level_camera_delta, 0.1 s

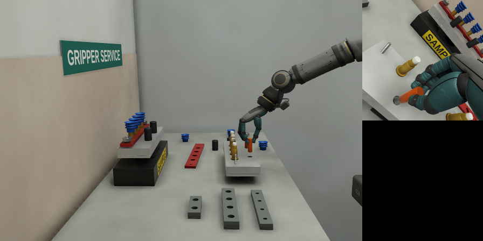R 219 295 1116, 0 100 0, -100 0 8, 7, tips 13 29 104, 21 49 106, 6 49 105. Base. Camera 413, -1 20 98, 100 3 0

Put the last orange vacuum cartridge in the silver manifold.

R499502500500500500493t501511496i498492497m500494497 B500500500
